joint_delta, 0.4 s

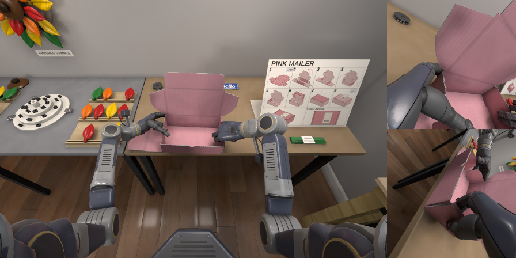R joints 14 19 -11 93 41 -87 -91, 511 -131 844, 42 -2 -91, 5 100 0, 4, tips 16 49 122, 23 68 124, 6 68 124, -11 43 56, -22 42 51. L joints 24 23 -15 67 76 -66 3, 570 103 867, -6 -95 -31, -99 2 12, 96, tips 31 28 115, 22 -110 122, 4 -105 125, -10 -37 59, -22 -37 54. Torso joints 579. Base. Head 0 52. Camera 109 0 1433, 61 0 -79, 0 -100 0

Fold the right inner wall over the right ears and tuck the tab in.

R500494499482498516487496t505531480i499485495m499483493r500500500l500500500 L499503500495501501499499t500500500i500501500m500500500r500500500l500500500 B500500500
